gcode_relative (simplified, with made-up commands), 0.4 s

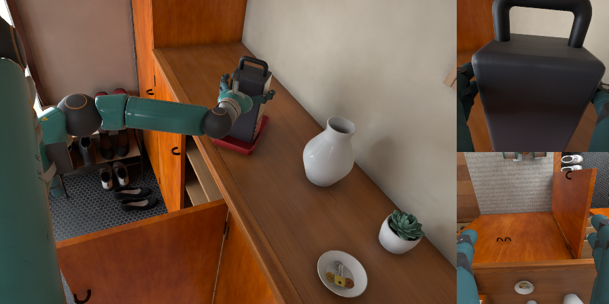R 301 45 1237, 0 0 -100, 0 100 0, 126, tips 0 -75 146, 12 74 147, -12 74 147. L 799 485 1104, 70 71 -11, 71 -70 2, 124, tips 0 71 146, 12 -70 147, -12 -70 147. Camera 376 -233 1601, 35 65 -67, 92 -39 11

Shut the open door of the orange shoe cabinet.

T2 G91 G1 X-20.9 Y-20.7 Z35.4 A0.0 B0.0 C0.0 S123.8
